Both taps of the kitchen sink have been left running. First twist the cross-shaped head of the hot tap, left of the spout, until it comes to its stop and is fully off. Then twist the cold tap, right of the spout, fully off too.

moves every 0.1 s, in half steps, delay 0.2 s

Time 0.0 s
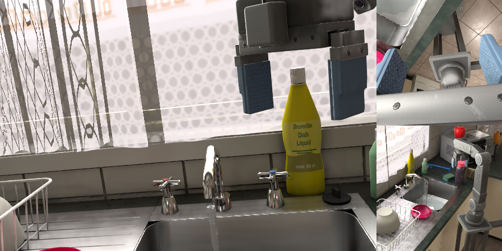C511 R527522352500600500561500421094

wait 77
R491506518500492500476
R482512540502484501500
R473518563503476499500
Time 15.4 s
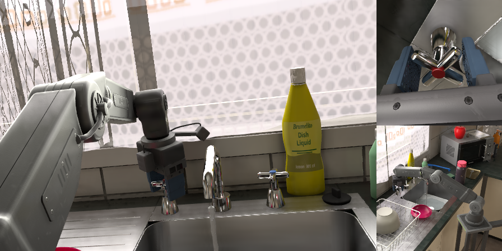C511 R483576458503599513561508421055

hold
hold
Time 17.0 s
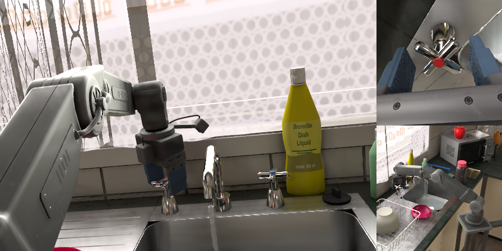C511 R483568458504599513566507425071

R519418489504426491500
R528418489504420488500
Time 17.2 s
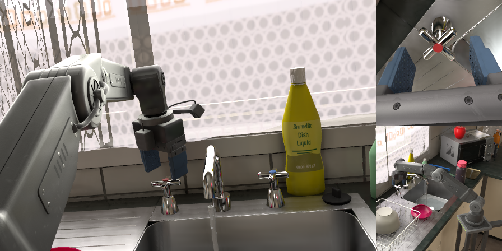C511 R484560457502599514580507440071

R538422486503420486500
R550430485504420487500
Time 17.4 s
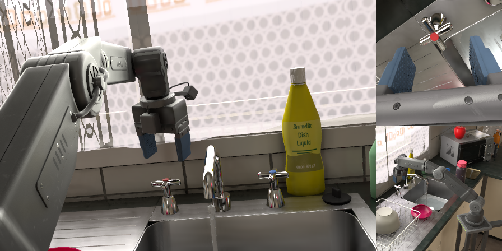C511 R486553456502599516591505459071

R558438482504418487500
R570454481504418484500
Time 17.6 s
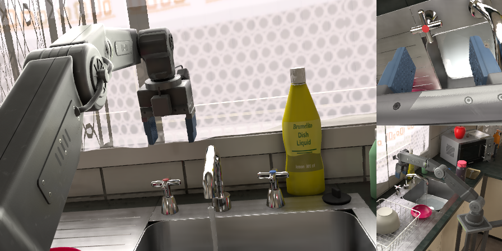C511 R492543454502598519600499494071

R578468483504418482500
R584482484504418482500
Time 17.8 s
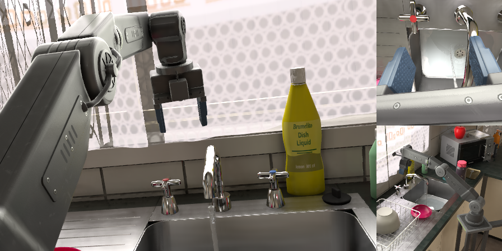C511 R499538452501598521597494524071

R586498485504420482500
R585512486505420480500
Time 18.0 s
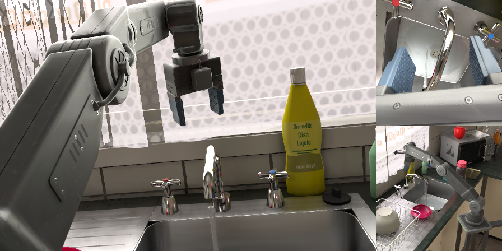C511 R508536450501597523585487551071

R582524487505420480500
R579534490505422480500
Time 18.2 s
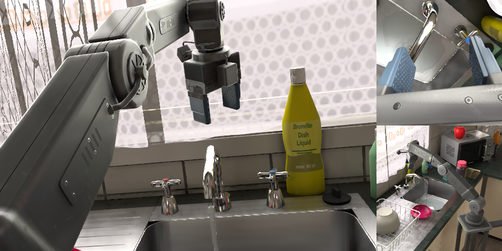C511 R517537448501597525566481573071

R575546493506424479500
R569556496506424479500
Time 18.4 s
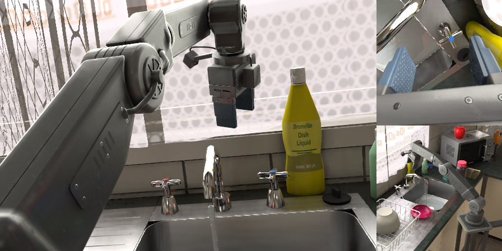C511 R524539447500596526547477585071

R558562500507424477500
R542562505507426477500
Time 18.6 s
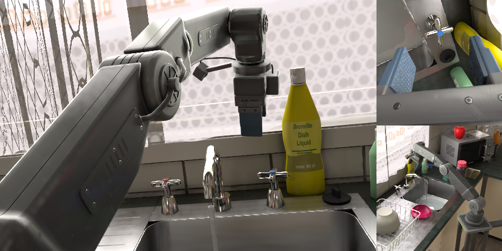C511 R533546446500596529513471595071

R528556507506432479500
R514546507504446482500
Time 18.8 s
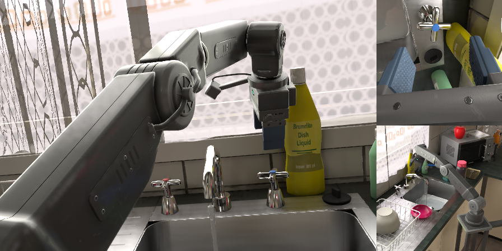C511 R538553447499595532485469594071

R506530505504464487500
R501514503503482495500
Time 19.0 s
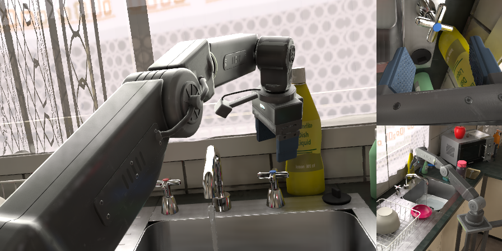C511 R540557447499594533467469589071

R500504500
R500500500500500500500
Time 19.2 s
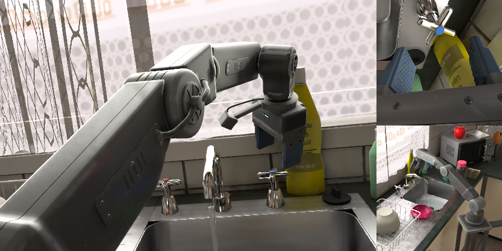C511 R540560448499594534457469585071

hold
hold
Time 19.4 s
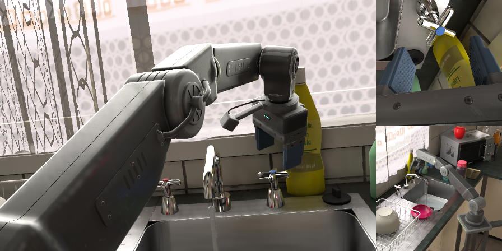C511 R540560448498594534456469584071

hold
hold
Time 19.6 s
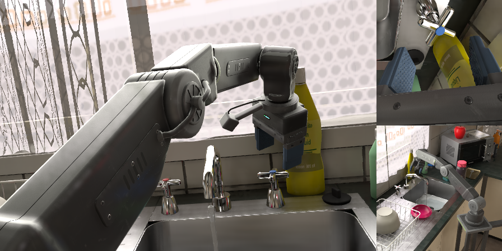C511 R540560448498594534456469584071

hold
hold
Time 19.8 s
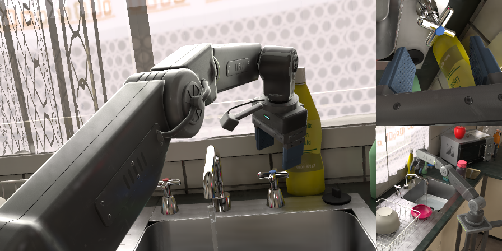C511 R540560448498594534456469584071

R500504500
R494518504
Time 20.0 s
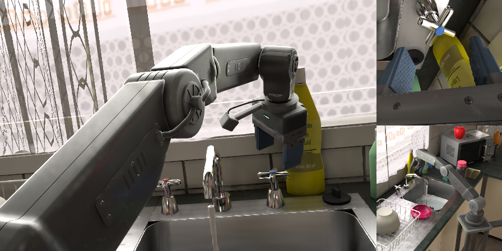C511 R540560448498594534456469584071

R489536508500498500500
R488548514
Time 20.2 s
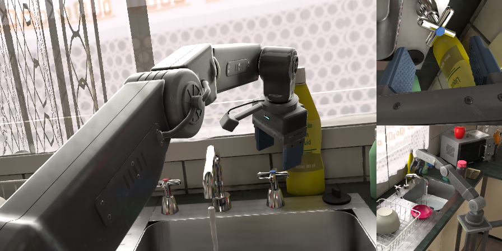C511 R540561448498594534456469584071

R493552514
R496546513
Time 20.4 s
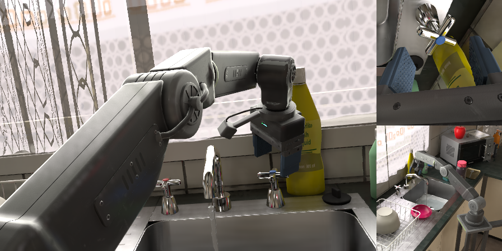C511 R538565449498594534455469584071

R496534512
R497524510
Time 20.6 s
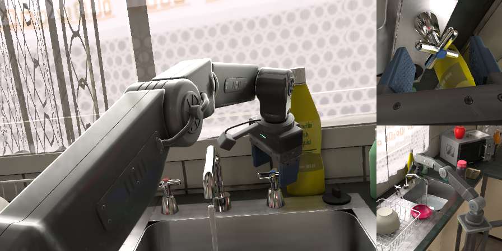C511 R538571451498594534455469584071

R499516506
hold
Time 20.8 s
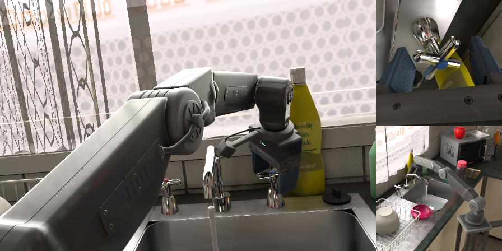C511 R537574452498594534455469584071

hold
R500500500
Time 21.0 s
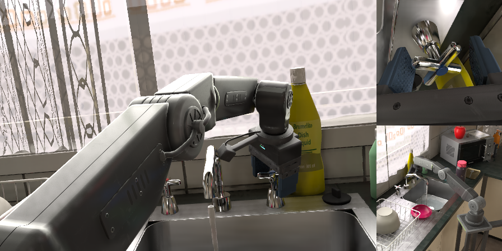C511 R537575452498594534455469584071

hold
R500500500501500498480
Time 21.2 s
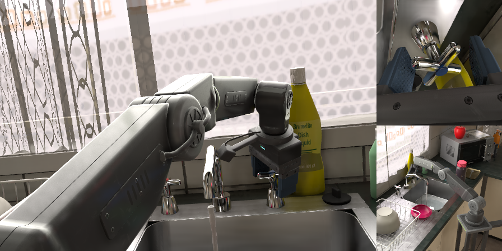C511 R537575452498594534455469584071

hold
hold
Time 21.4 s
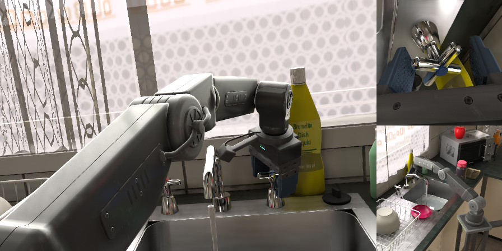C511 R537575452499594534455469584071

hold
hold
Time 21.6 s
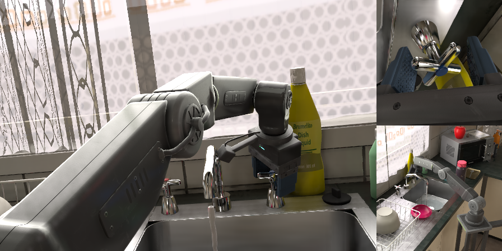C511 R537575452499594535455469584057

hold
R500500500499502502500
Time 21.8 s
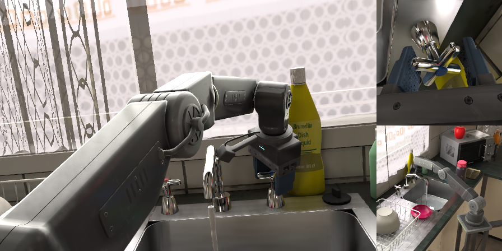C511 R537575453499594535455469584055

R500500500497512505495
R500500500497524510500
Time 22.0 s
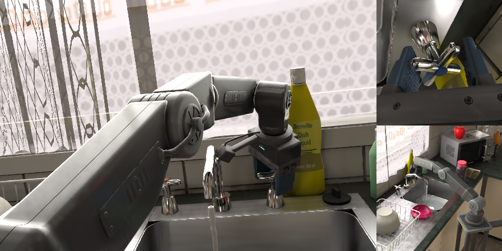C511 R537575453499594535455469584055

R500500500499542515500
R500502500499556520500
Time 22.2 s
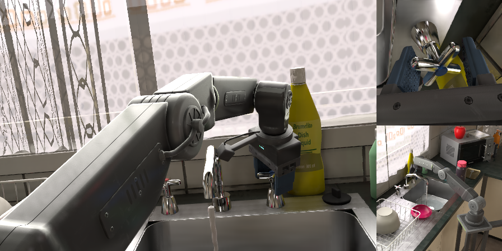C511 R537575452499594534463468587055

R500502500500562522500
R500502500500558522500
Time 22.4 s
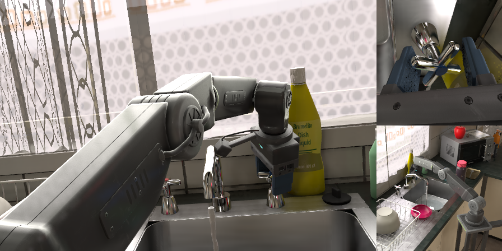C511 R537575452499594534483466593055

R499504502500544518500
R499504502500530513500
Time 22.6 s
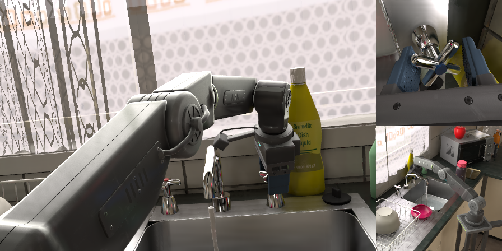C511 R538574452499594534505466594055

R499506502499524511500
R499506502497522510500
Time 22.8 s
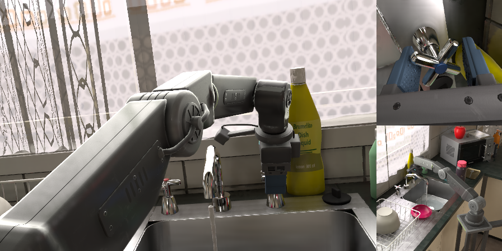C511 R538574452499594535517466592055

R499506502497522510500
R499506502499522511500
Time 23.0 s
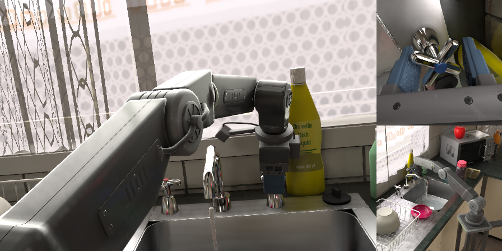C511 R538574452500594535523466591055

R499506502499522511500
R496506503499522511500
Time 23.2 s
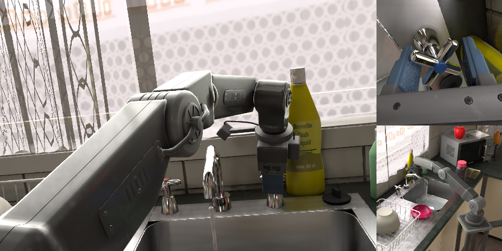C511 R538574452500594534533468589055

R496506503499522511500
R496506503499520511504
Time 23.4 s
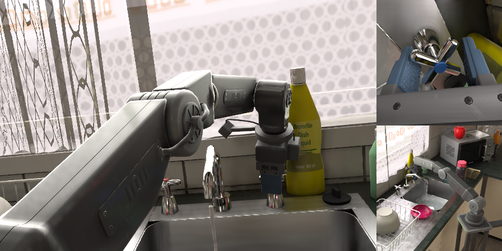C511 R538574452500594534540469586055

R496506503499520511500
R496506503499522511500
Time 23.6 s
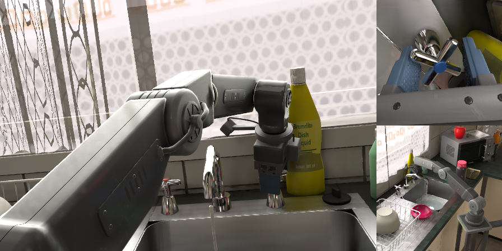C511 R538574452500594534547470583055

R496506503499520511500
R496506503499516511500
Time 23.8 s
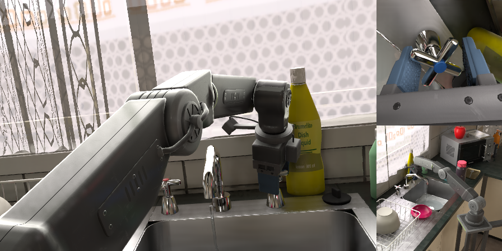C511 R538574452501594534554471579055

R496504503501514512500
R496504503501516512500
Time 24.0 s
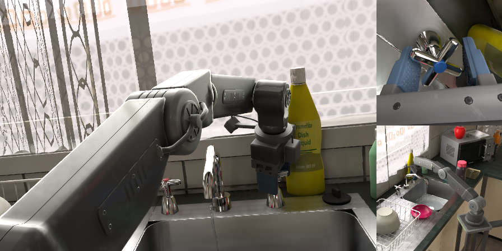C511 R538574452501594534559472576055

R496504503500516509500
R496504504500514509500
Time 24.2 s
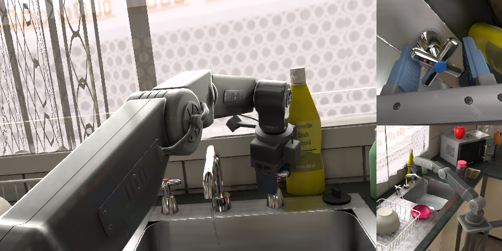C511 R538574452500594534563473573055

R496504504500512509500
R496504504500510509500
